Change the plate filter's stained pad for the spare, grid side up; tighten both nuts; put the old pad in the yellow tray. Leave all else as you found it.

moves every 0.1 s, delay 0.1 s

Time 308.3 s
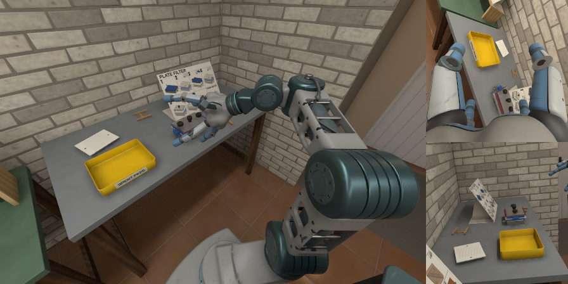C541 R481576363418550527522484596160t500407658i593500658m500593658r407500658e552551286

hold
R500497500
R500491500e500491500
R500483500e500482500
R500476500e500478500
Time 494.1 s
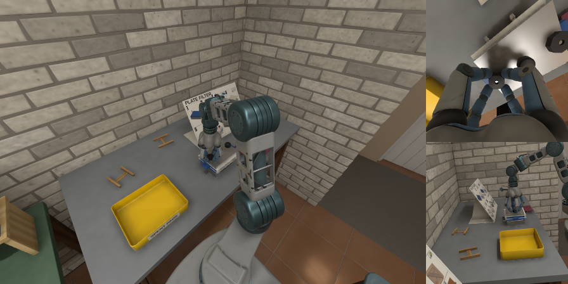C541 R497650394500600500580500440034t500473657i526500657m500526657r473500657e525555335

Rt500493501
R500500499500500500500t500496501
R500500499
R500499500500486500500
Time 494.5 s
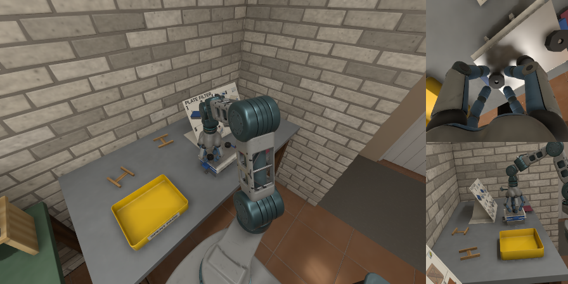C541 R498650394500600500580500440048t500466657i533500657m500533657r467500657e525555335

R500498500500463500500
R500498500500446500500
R500499500500440500500
R500499500500440500500
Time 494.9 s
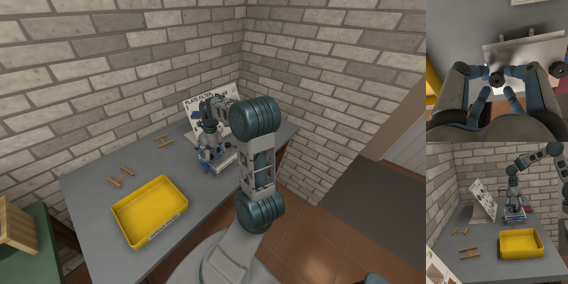C541 R498649394500600500600500493048t500466657i534500657m500534657r467500657e525555334

R500500500500440500500
R500500500500440500500
R500500500500440500500e504504500
R500500500500440500500
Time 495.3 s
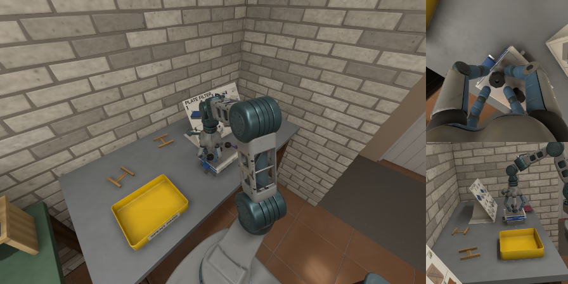C541 R498649394500600500568500574048t500466657i534500657m500534657r467500657e526555334

R500499500500440500500
R499499500500440500500
R500500500500440500500
R501500500500440500500
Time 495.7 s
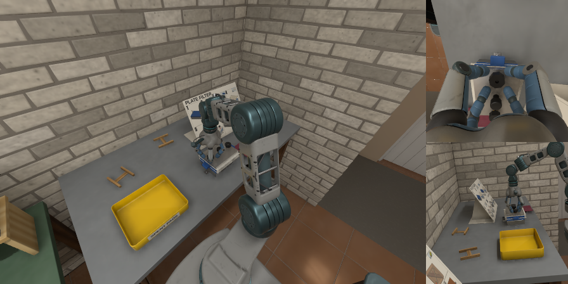C541 R498649394500600500484500599048t500466657i534500657m500534657r467500657e527556334

R500500500500440500500
R499500500500440500500
R500500500500440500500e502504501
R500500500500440499500
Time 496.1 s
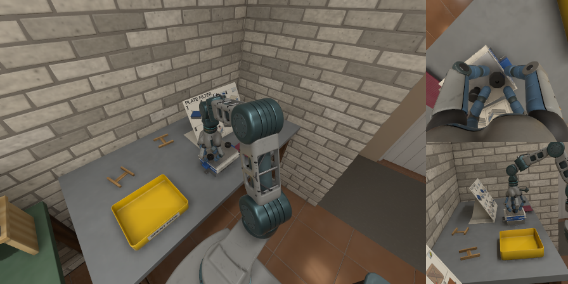C541 R498649394500600500413500550048t500466657i534500657m500534657r467500657e527556334

R500500500500440500500
R499500500500439500500
R500500500501440500500
R500500500501440500500
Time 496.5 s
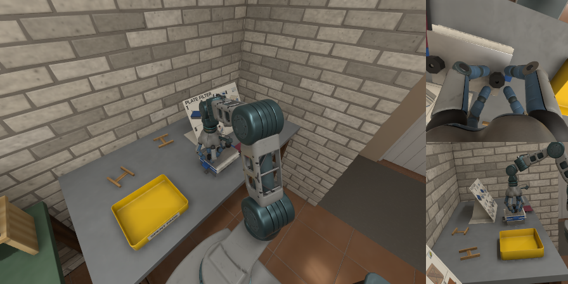C541 R498649394500600499407500463048t500466657i534500657m500534657r467500657e528557334

R500500500500440500500
R500500500500440500500e502504500
R500502500500440500500
R500502499500447500500t500512500i489500500m500490500r512500500
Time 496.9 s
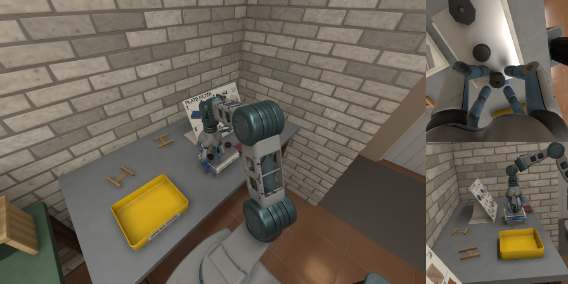C541 R498649394500600499471499404048t500466657i534500657m500534657r467500657e528558334

R499501500501460500500
R500500500501476500500i489500500m500489500
R501500500500490500500t500505497i491500496m500492497r509500496
Rt500515491i477500487m500478488r524500486
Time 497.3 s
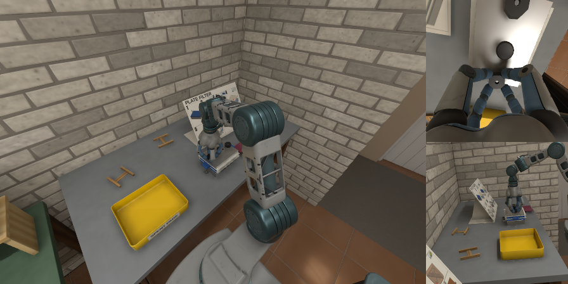C541 R498649394500600500522500402032t500475658i525500658m500526658r474500659e528558334

Rt500524485i466500477m500467478r536500475
Rt500524486i465500477m500466477r537500475
Rt500524486i464500476m500465477r537500475
R500498499500504500500r538500474
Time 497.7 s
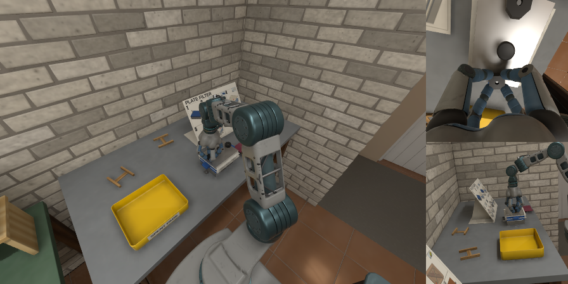C541 R498650394500600499522499402028t500477656i523500656m500524656r476500657e528558335

R500498499500524500500m500465477
R500499499500545500500
R500499500500555500500
R500499500500557500500e502502499
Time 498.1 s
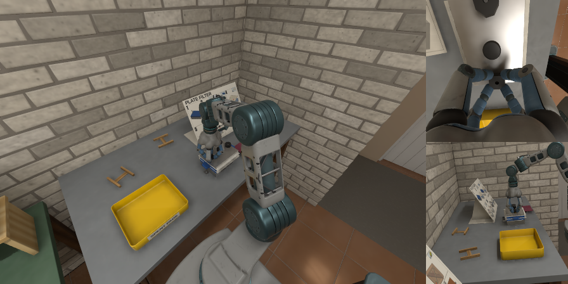C541 R498650394500600500478500402028t500477656i523500656m500524656r476500657e528558335

R500499500500558500500
R500498499500558500500
R500499500500558499500
R500499500500558499500
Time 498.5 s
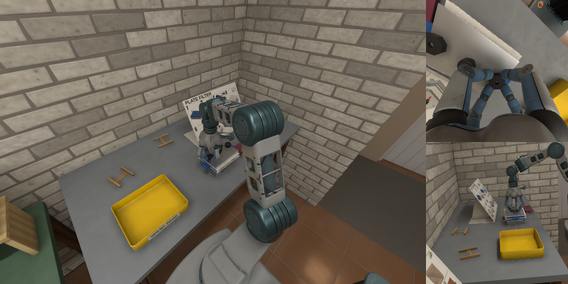C541 R498650394500600500412500453028t500477656i523500656m500524656r476500657e528558334

R500499500500558500500
R500499500500558500500
R500499500500558500500
R500499500500558500500
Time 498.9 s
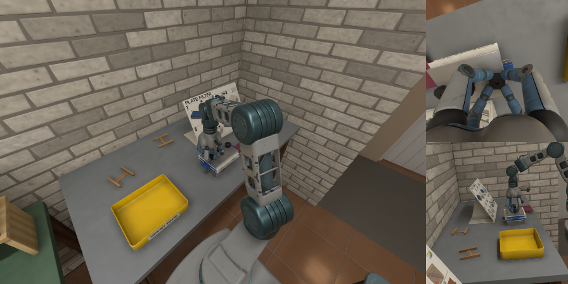C541 R497650394500600500407500537028t500477656i523500656m500524656r476500657e527557335

R501499500500557500500e501501500
R500499500500557500500
R501499500500558500500
R501499500500558500500
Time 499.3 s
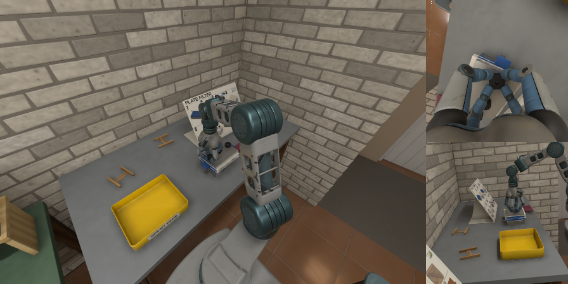C541 R497650394500600500466500594028t500477656i523500656m500524656r476500657e527557335

R501499500500558500500
R501499500500558500500t500523487i464499475m499465476r538499474
R501499500500558500500
R501499500500558501500i464499475m499465476r538499474e501500500
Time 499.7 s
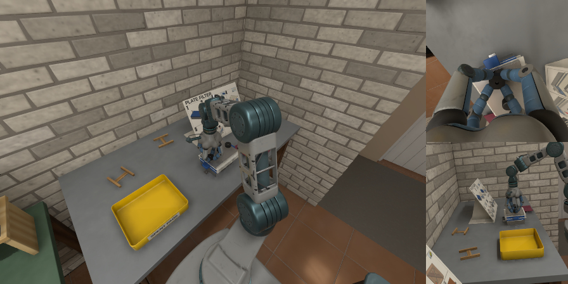C541 R498650394501600500550500587028t500477656i523500656m500524656r476500657e526556335

R501499500500558501500i464499476m499465476r538499474
R501499500500557500500i464499476m499465476r538499474
R500499500500558500500i464499476m499465477r538499474
R501499500500558500500t500518491i472499483m499472484r530499482
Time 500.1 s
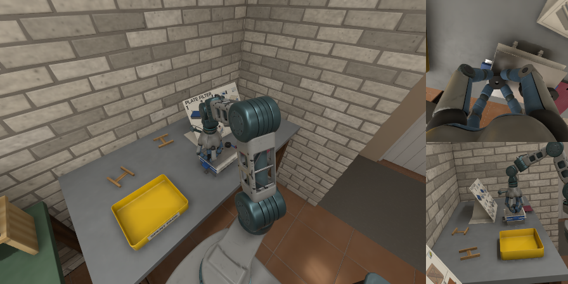C541 R498650394500600500598500519028t500477656i523500656m500524656r476500657e526555335

R501499500500558500500t500506497i490500495m500490495r511500495e501500500
R500499500500554500500t500499500i501500500m500501500r499500500
R501499499500534500500t500497500i503500500m500503500r497500500
R500499500500512500500t500496500i505500500m500505500r495500500
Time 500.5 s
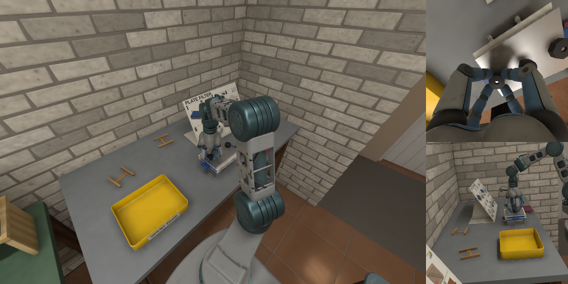C541 R497650395500600500582500443032t500475656i525500657m500525656r474500657e525555335

Rt500493500i508500500m500507500r493500500
Rt500493501m500506501r493500500
Rt500496501i505500501r496500500
Rm500502501
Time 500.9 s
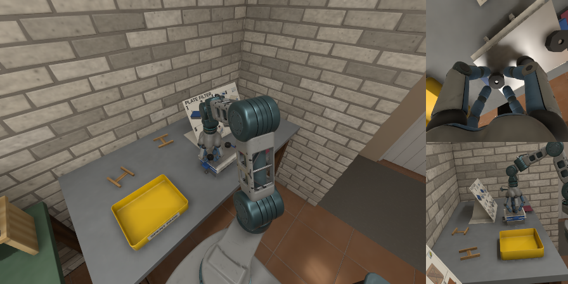C541 R498650395500600500580500440045t500467657i532500657m500532657r468500657e525555335

R500501499
hold
R499501500m500501500
Rt500499500
hold
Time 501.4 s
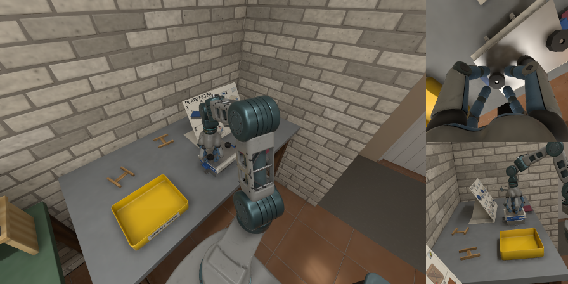C541 R497650394500600500580500440047t500467657i534500657m500533657r467500657e525555335

hold
R500498500500475500500
R500497500500450500500
R501498500500441500500
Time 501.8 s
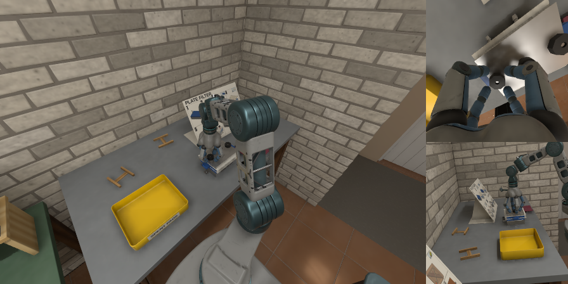C541 R497650394500600500587500452048t500466657i534500657m500533657r467500657e525555335

R501500500500440500500
R500500500500440500500
R499500500500440500500
R500500500500440500500e504504500
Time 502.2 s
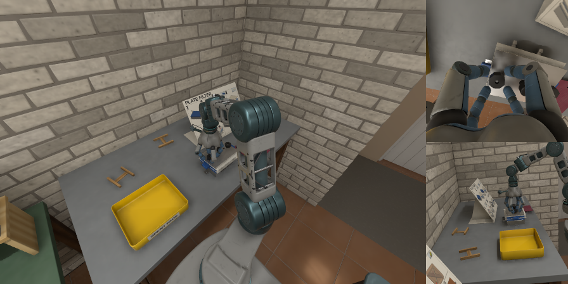C541 R497650394500600500593500537048t500466657i534500657m500534657r467500657e525555335

R500500500500440500500
R500499499500440500500
R499499500500440500500
R500500500500440500500
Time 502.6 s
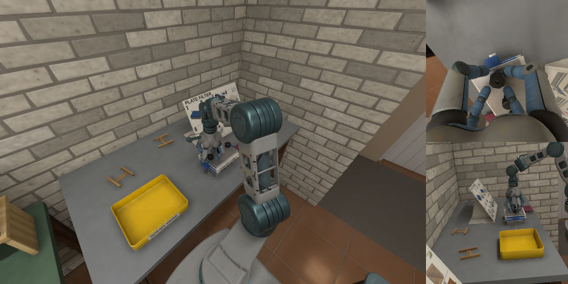C541 R497649394500600500529500596048t500466657i534500657m500534657r467500657e526556335

R501500500500440500500
R500500500500440500500
R499500500500440500500
R500500500500440500500e503504500
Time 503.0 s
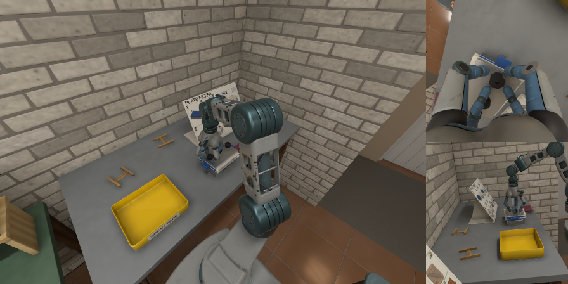C541 R497649394500600500443500582048t500466657i534500657m500534657r467500657e527556335

R500500500500440500500
R500500500500440500500
R499500500500440500500
R500500500501440500500
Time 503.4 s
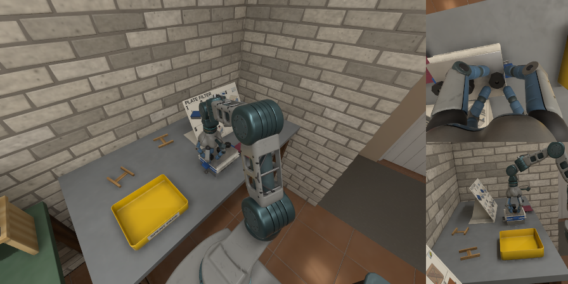C541 R497649394500600499400500507048t500466657i534500657m500534657r467500657e527558335

R500500500501440500500
R500500500500439500500
R499500500500439500500
R500501500501440500500e502504499
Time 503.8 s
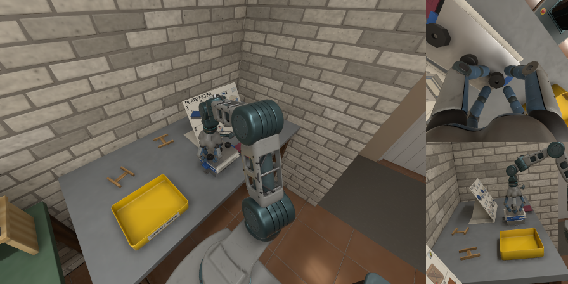C541 R497649394500600499433499426048t500466657i534500657m500534657r467500657e528558335

R500502499501443500500t500505500i494500500m500495500r505500500
R501502499500454500500t500511500i488500500m500489500r511500500
R500501500500467500500t500511500m500489500r511500500
R500500500500483500500t500503499i494500498m500494498r505500498
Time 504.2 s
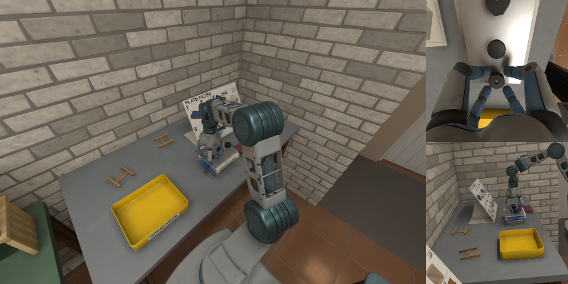C541 R497650394500600500507500400040t500471657i529500658m500530657r471500657e528559335

R500500500t500510494i482500490m500483491r517500491
Rt500520488i468500480m500469481r531500481
Rt500526485i462500474m500463475r538500475
R500499500501500500500t500524487m500464476
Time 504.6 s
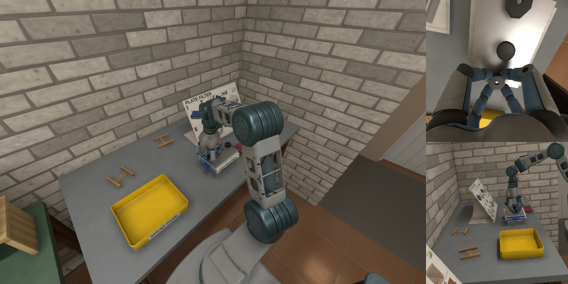C541 R498650394500600499522499403029t500475656i524500656m500524656r476500656e528559335

hold
R500498500500512500500r536500476
R500498500500534500500m500465477
R500498500500550500500t500521489i466500479m500468480r533500479
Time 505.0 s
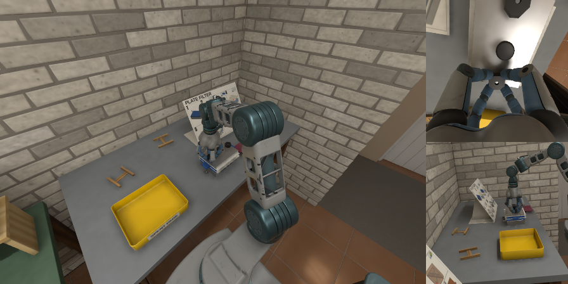C541 R498651394500600500516500401028t500476655i524500656m500523656r476500656e528559335

R500498500500555500500t500523487i463500475m500465477r536500476
R500498500500556500500
R500498500500556500500e500501501
R500499500500555500500
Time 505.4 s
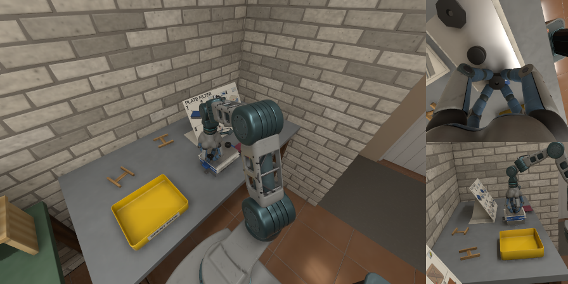C541 R498651394500600500442500418028t500476655i524500656m500523656r476500656e528558335

R500498500500555500500
R500498500500555499500
R500499500500555500500
R500499500500556500500e501502500
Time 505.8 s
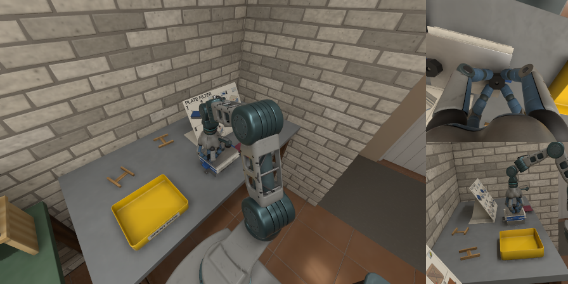C541 R497651394500600500401500487028t500476655i524500656m500523656r476500656e527557335

R500498500499556500500
R500498500499555500500
R500499500500555500500
R500499499500555500500
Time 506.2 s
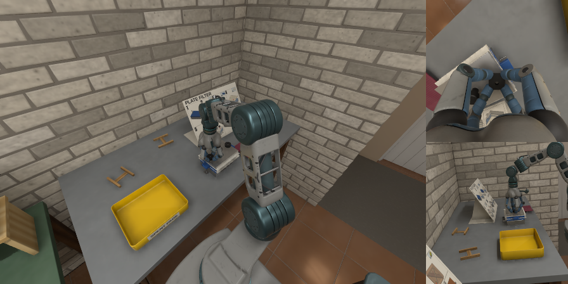C541 R497651394500600500423500564028t500476655i524500656m500523656r476500656e527558335

R500498499500555500500
R500499499500555500500
R500499499500555500500
R500498499499555500500
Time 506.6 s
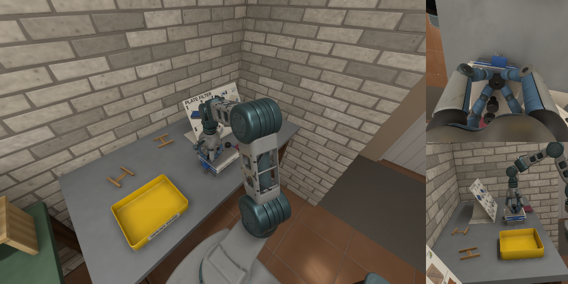C541 R497651394500600500494500600028t500476655i524500656m500523656r476500656e526556335

R500498499499556501500e502501500
R500499499500556500500
R500499499500555500500
R500499499500555500500
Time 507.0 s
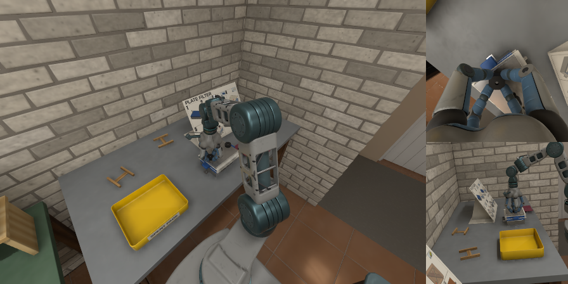C541 R497651394500600500570500572028t500476655i524500656m500523656r476500656e526556335

R500498499500555500500
R500499499500554500500
R499499499500551500500
R499498499501546500500t500523488i463499475r537499476e501500499
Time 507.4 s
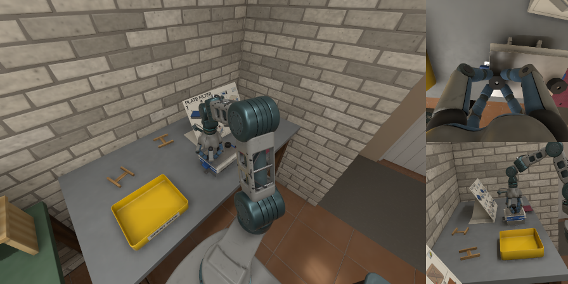C541 R498651394500600499600500499028t500476655i524500656m500523656r476500656e525555335

R500498500500541500500i463499475r537499476
R500499500500535501500i463499475r537499476
R499499500500529500500i463499475r537499475
R499498500501520500500
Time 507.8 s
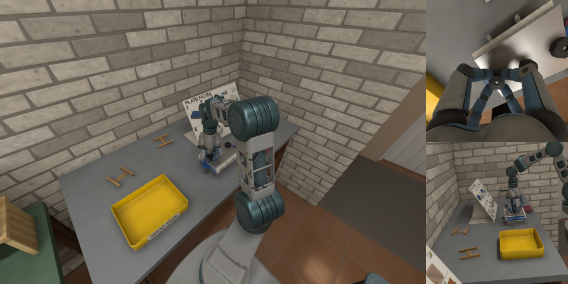C541 R498651394500600499582499443029t500476655i524500656m500523656r476500656e525555335

hold
Ri463499475r537499475
Ri463499475r537499476
Ri463499475r537499476
R499498500500503500500t500512495i479499490m500481491r520499490
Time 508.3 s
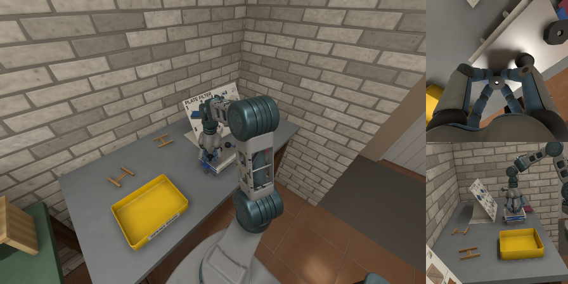C541 R497651394500600500572500431029t500476656i524500656m500523656r476500656e524555335

Rt500499500i501500500m500499500r500500499
Rt500498500i502500500m500502500r498500500
Rt500496500i504500500m500504500r496500500
R500499500t500497500i503500499m500503499r496500500
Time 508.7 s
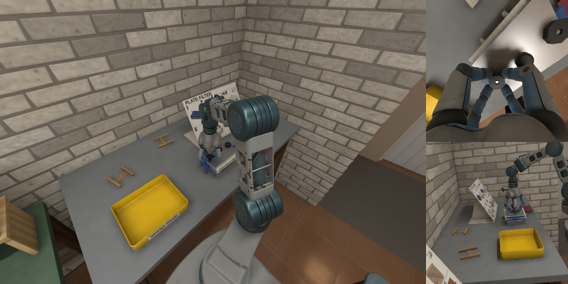C541 R497651394500600500571500429034t500473656i527500657m500526657r474500656e524555335

Rt500497500m500502499r497500500
Rt500499500i503500500m500502500r498500500
Rt500498501i503500501m500503501r497500501
Rt500497501i503500501m500504501r497500501
Ri503500501m500504501r497500501
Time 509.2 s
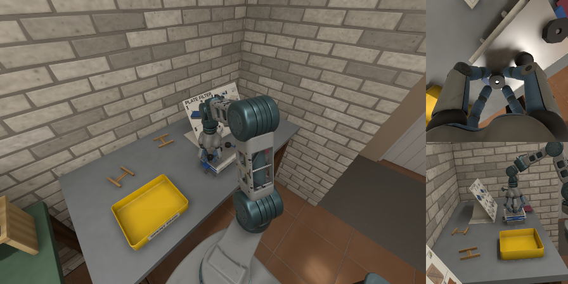C541 R497650394500600500570500429041t500470657i531500657m500530656r470500657e525555335

hold
Rr498500500
Rt500499500
Ri502500500r499500500
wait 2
R501500501i503500500
Ri503500501
hold
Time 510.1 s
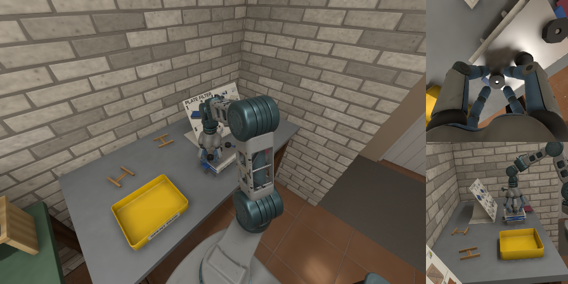C541 R498650394500600500570500429047t500467657i532500657m500533657r467500657e525555335

hold
R500491500i504500501
R503481502500498500500t500493500i511500501m500507500r493500500
R515476508500486500500t500482500i520500500m500519500r481500500
R529478516500473500500t500471500i529500499m500530500r470500500
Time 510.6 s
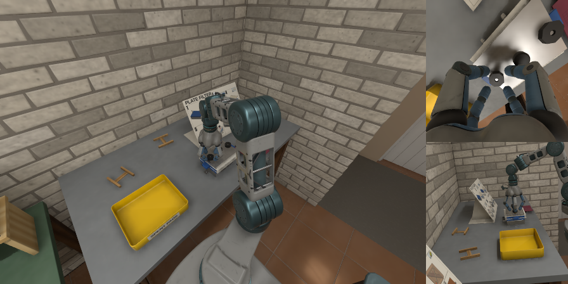C541 R498646395500600500571500430049t500465657i536500658m500534657r466500657e525554333

R540485523499468500500t500464500i535500499m500537500r463500500
R546492526499468500500t500463500i538500500m500540500r461500500
R548497527500470500500t500471501i530500501m500531501r470500501
R548499527501471500500i521500499m500522499r478500499
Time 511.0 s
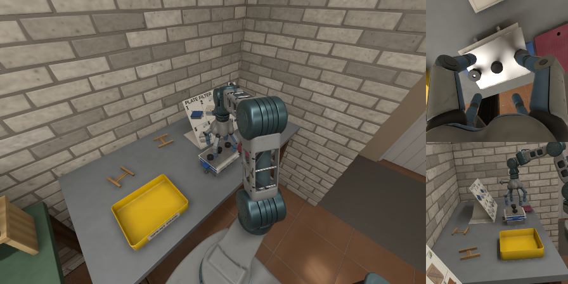C541 R514639404500600499594500466126t500426658i572500658m500571658r429500658e530556336

R548500527501471499500t500491499i511500499m500511499e518514520
R548501528500471499500
R548502527500470500500t500497499
R547505527501469500500
